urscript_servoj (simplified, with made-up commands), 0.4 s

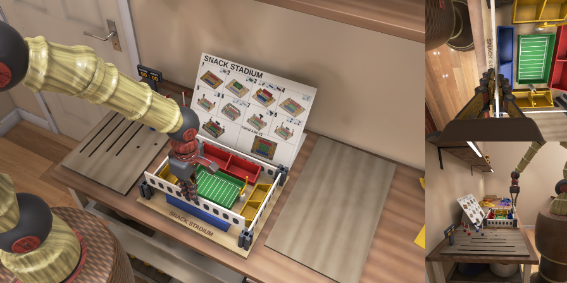R joints 30 -8 36 114 -3 37 -119, 375 -208 175, 0 -3 -100, 100 2 0, 5. Torso joints 280. Base. Camera -91 -569 1085, 55 34 -76, 51 -86 -1
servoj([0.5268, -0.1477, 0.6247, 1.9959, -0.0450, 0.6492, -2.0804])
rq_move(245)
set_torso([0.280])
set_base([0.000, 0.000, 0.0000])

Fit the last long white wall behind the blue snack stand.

servoj([0.5246, -0.1390, 0.6356, 1.9971, -0.0462, 0.6287, -2.0766])
rq_move(255)
set_base([0.000, 0.000, 0.0001])
